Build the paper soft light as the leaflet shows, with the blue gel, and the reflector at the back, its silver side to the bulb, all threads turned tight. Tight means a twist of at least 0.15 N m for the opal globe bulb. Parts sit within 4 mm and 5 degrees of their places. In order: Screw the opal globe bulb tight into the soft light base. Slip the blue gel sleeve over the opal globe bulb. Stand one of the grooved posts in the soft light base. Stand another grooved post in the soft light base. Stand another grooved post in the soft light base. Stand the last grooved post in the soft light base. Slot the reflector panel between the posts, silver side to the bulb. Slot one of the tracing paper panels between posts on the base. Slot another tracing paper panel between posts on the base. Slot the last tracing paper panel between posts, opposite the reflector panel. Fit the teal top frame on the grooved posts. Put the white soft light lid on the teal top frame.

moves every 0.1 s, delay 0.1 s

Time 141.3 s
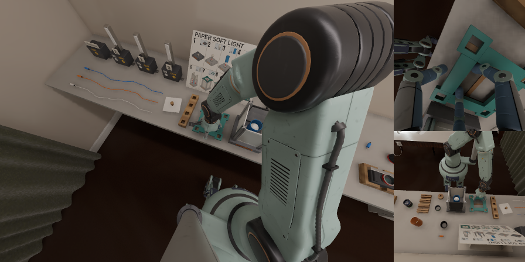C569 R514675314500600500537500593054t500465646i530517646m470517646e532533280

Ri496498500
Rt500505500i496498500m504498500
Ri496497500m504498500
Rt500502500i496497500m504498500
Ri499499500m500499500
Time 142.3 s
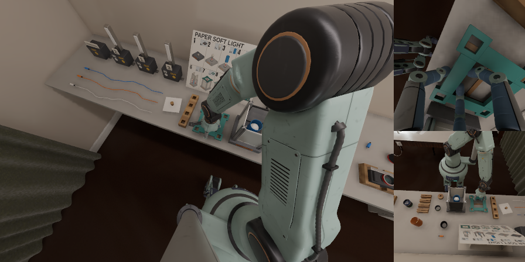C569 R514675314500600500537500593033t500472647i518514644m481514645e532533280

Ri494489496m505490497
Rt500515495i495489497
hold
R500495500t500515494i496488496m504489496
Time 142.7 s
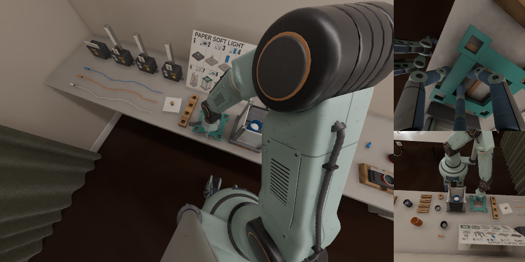C569 R514675314500600500537500593031t500472647i517513645m483513644e532533280

R500485500
R501471500i496488496m503489497
R503456500
R504447499i497488497m502489497
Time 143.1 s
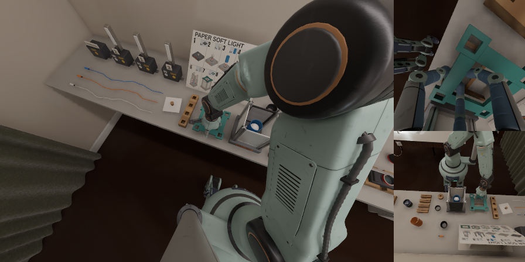C569 R515665314500600500537500593031t500472647i517512645m483512644e534528276

R506445498
R508446499
R509445499500500499500i498488496m501489497
R514448497
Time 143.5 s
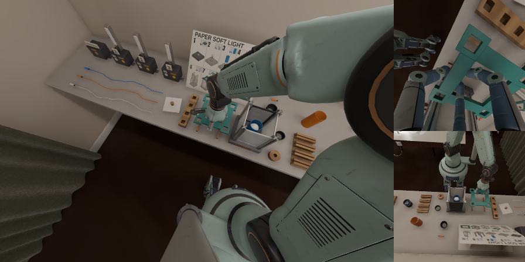C569 R517641314500600500537500593031t500471647i517512645m483512644e540516260

R524452493
R534462489t500517493i499488497m501489497
R543474486499499500500
R549485484
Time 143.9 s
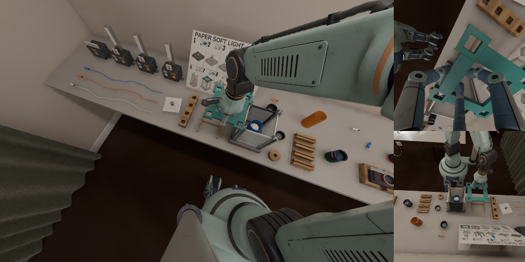C569 R529622310500600501536500593031t500471647i517511645m483511644e547509243

R551492483
R551497482
R551500482
R545503485
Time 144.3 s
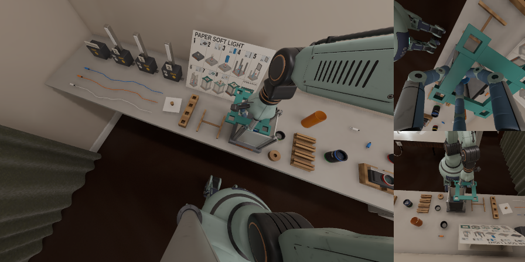C569 R551619302499600500536500593031t500471647i518511645m483511644e552506231

R533506489
R519509494
R508508498
R502507500
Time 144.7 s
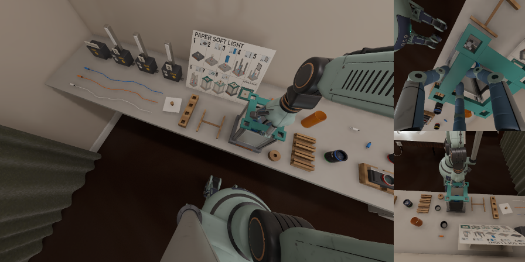C569 R563621298499600500536500593031t500471647i518511645m483511644e552506229

R500506500500499499500
R500504500
R500503500
R500503500
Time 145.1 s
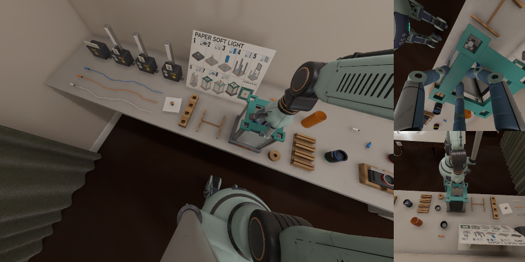C569 R563624298500600500535500594031t500471647i518511645m483511644e552506230

R500502500
R500501500t500519493m500490498
hold
hold
hold
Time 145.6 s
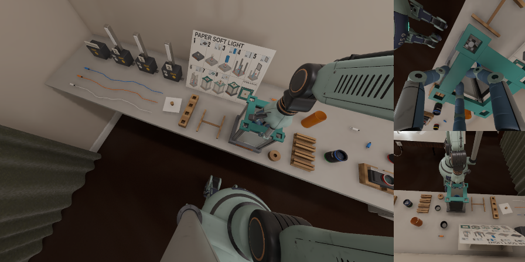C569 R563624298500600500535500594031t500471647i518511645m482511645e553506231

R501501501500501500500
R502502501
R502502501501501500500
R501502501501501500500
